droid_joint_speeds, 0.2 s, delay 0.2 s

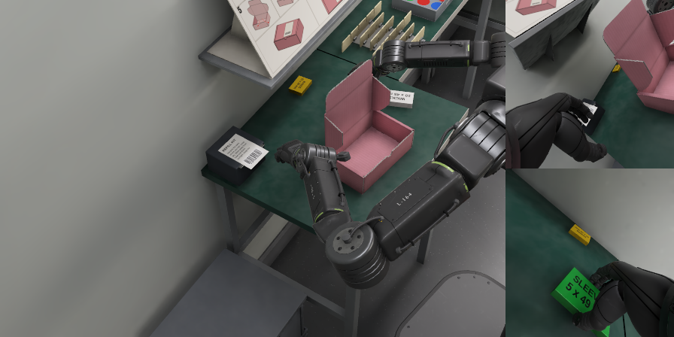R joints 40 21 -53 65 19 -52 42, 625 -148 816, 0 0 -100, 100 1 0, 46, tips 13 11 104, 17 70 105, 3 70 105, -11 70 102, -23 67 92. L joints 15 76 -35 121 45 -37 32, 471 291 972, 16 -6 -98, -92 34 -18, 44, tips 13 -11 105, 17 -68 105, 4 -68 105, -11 -68 102, -23 -69 92. Torso joints 811. Base. Camera -285 1061 2234, 50 -42 -76, -70 -71 -8

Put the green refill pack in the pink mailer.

[0.03, 0.22, 0.09, 0.53, 0.12, -0.40, -0.01, 0.61, 0.000, 0.000, 0.000, 0.000, 0.000, 0.000, 0.000, 0.000, 0.000, 0.000, 0.000, 0.000, 0.000, 0.000, 0.000, 0.00, 0.00, 0.00, 0.00, 0.00, 0.00, 0.01, 0.45, 0.000, 0.000, 0.000, 0.000, 0.000, 0.000, 0.000, 0.000, 0.000, 0.000, 0.000, 0.000, 0.000, 0.000, 0.000, 0.000, 0.000, 0.000, 0.00]
